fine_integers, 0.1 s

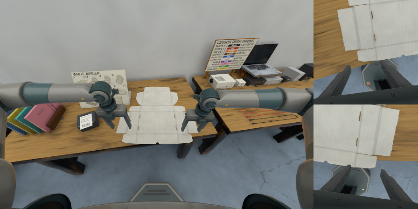R 458 -207 128, -1 7 -100, 0 -100 -7, 90. L 458 207 165, 0 -7 -100, 1 -100 7, 90. Base. Head 0 47. Camera 136 0 698, 68 0 -73, 0 -100 0
45844,-20736,12790,-30720,8,89,8954,45776,20691,16466,30759,75,-57,9036,0,0,0,5,8186

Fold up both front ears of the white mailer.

45773,-20755,8635,-30700,8,13,8955,45653,20695,9175,30741,61,46,9036,-1,-2,2,-1,8188
